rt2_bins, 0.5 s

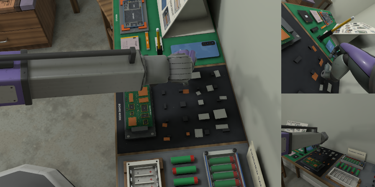R 817 49 30, 28 1 -96, 19 98 7, 9, tips 17 28 104, 18 67 105, 6 37 87, -8 31 78, -18 32 70. Base. Camera 553 -608 908, 10 58 -81, 95 -30 -10

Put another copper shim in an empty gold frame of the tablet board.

0 129 129 124 129 128 128 230 128 128 128 128 128 128 128 128 128 128 128 128 128 128 128 128 128 128
